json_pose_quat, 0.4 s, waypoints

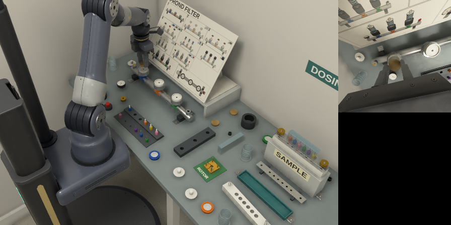R 461 251 920, 0 0 -100, 0 -100 0, 33. Base. Camera -233 -850 1892, 43 57 -70, 79 -61 -1
{"arm": {"position": [0.461, 0.251, 0.920], "rotation": [0.002, 1.000, 0.002, 0.000], "gripper": 0.033}, "base": [0.000, 0.000, 0.000]}

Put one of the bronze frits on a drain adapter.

{"arm": {"position": [0.460, 0.253, 0.904], "rotation": [0.004, 1.000, 0.002, -0.001], "gripper": 0.031}}
